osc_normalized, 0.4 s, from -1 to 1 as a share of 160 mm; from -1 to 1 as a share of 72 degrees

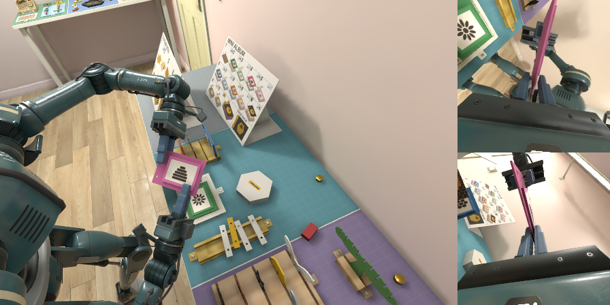R 440 -62 187, 62 60 50, -36 -35 87, 5. L 410 38 212, -50 -72 -49, -36 -34 87, 19. Base. Camera 434 -433 711, 22 62 -75, 91 -40 -7

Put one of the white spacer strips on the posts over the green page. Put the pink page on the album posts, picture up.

[0.000, 0.000, 0.000, 0.000, 0.000, 0.000, 0.91, 0.015, 0.017, 0.013, 0.000, 0.000, 0.000, 0.52, 0.000, 0.000, 0.000]
